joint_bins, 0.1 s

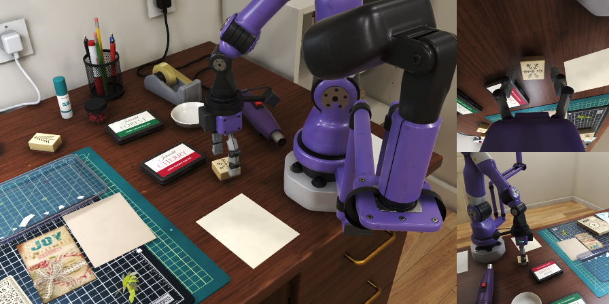R joints 7 1 146 0 34 -36, 182 -20 35, -1 0 -100, -49 87 0, 62. Camera 109 714 600, 7 -80 -60, -100 -8 -1

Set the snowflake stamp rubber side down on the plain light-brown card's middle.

128 129 128 128 127 128 192
